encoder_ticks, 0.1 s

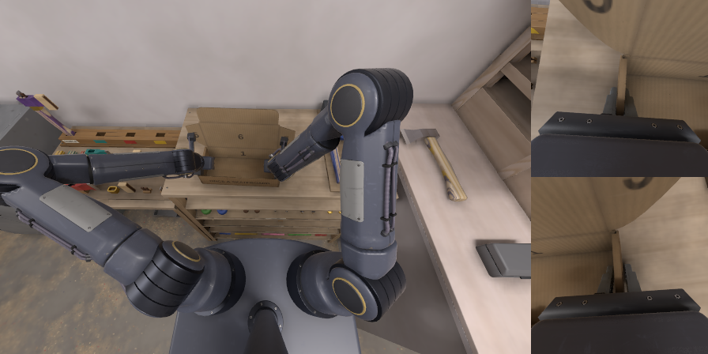R joints -30 51 -6 117 -114 29 134, 480 -44 21, 55 -1 -83, -4 -100 -1, 19. L joints 53 51 52 122 57 -44 -101, 493 254 22, 55 -1 -83, -4 -100 -1, 9. Torso joints 577. Base. Head 1 60. Camera 37 1 694, 50 1 -86, 2 -100 0
1711,2631,1981,3381,755,2378,3574,19,2656,2634,2642,3434,2699,1546,896,9,577,0,0,2048,2058,2728

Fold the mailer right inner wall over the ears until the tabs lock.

1717,2659,1990,3379,714,2410,3622,25,2667,2650,2642,3441,2651,1539,924,0,575,0,0,2048,2058,2728
